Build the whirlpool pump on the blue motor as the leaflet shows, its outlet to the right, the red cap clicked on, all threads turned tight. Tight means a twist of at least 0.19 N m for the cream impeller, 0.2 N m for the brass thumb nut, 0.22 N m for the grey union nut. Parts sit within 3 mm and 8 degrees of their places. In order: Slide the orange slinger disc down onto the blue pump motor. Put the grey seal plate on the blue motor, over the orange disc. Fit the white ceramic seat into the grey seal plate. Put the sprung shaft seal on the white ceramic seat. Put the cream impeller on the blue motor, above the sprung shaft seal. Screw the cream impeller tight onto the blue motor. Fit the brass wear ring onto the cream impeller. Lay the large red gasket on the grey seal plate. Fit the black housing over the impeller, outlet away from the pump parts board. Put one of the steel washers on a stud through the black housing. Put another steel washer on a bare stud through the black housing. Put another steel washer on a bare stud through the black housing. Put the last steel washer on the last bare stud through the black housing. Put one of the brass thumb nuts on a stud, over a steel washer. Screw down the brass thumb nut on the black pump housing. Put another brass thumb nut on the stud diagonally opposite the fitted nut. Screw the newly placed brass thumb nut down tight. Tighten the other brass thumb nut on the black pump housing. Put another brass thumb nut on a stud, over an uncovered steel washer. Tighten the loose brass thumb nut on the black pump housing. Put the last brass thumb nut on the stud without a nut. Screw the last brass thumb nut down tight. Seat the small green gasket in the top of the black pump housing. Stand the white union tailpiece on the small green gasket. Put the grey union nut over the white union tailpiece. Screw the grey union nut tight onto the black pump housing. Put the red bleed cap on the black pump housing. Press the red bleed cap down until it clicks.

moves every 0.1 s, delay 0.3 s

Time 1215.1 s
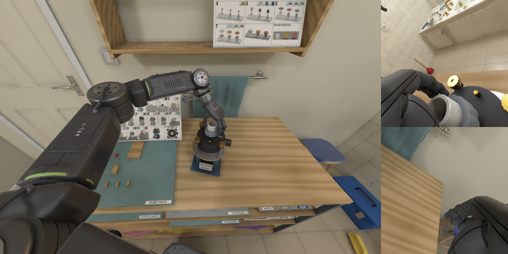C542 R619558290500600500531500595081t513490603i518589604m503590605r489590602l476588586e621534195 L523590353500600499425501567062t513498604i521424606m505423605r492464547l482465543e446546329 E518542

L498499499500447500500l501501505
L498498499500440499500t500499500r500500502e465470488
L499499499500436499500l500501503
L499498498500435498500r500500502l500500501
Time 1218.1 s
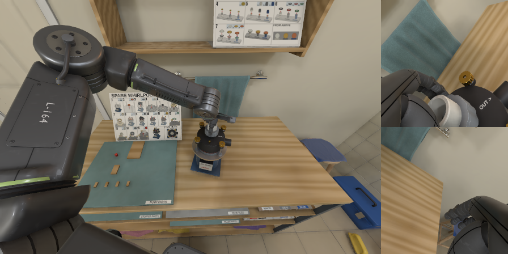C542 R619557290500600500531500595081t513490603i518589604m503590605r489590602l476588586e621534196 L523590353500600500463500407051t513492605i520428605m505429605r491466552l482466547e443518321 E518542

L499499500500565498500t500494500l500499499
L499499500500566498500t500492500i499505500m500506500
L499499500500566498500t501485499i499508500m500509499r500499500
L499500499499567498500t501475496i499512499m500513497e518546515
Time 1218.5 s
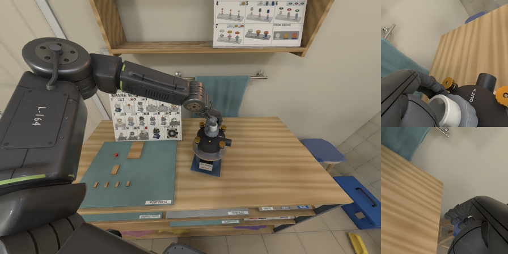C542 R619557290500600500531500595081t513490603i518589604m503590605r489590602l476588586e621534195 L523590352498600499419498441053t513493604i520427605m505427605r491466549l482466545e434523322 E518542

L499500499498567498500t501470494i499515499m500515497r500499499
L499500498498566498500t499472495l500500499
L499499498498551498500t498475496i499513499m501513498r500499498
L499499498499532498500t498480497i500510499m501511498
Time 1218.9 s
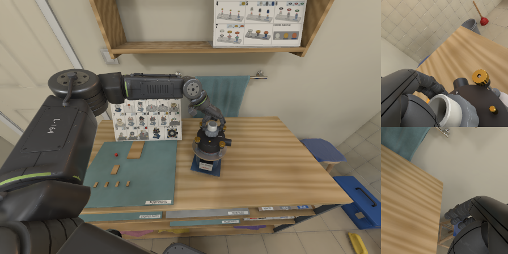C542 R619557290500600500531500595081t513490603i518589604m503590605r489590602l476588586e621534196 L523590353498600501400498506052t515493605i519428605m505428605r492465549l482465544e433539326 E518542

L499500498499515499500t497484498i500508500m501508499
Lt497489499i500505500m500506499
Lt498491499i499504500m500505499
hold
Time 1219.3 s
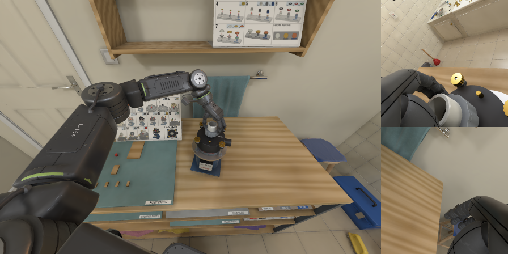C542 R619558290500600500531500595081t513490603i518589604m503590605r489590602l476588586e621534195 L522590353500600500420500560052t514493605i520428605m505429605r492464547l481465543e443546329 E518542

Lt500489499i499505500
Lt500495500i500502500m500502500
Lt500500501i501500500m500499500
L499499499t500501500i500499500
Lt500501500i500498500m500498500
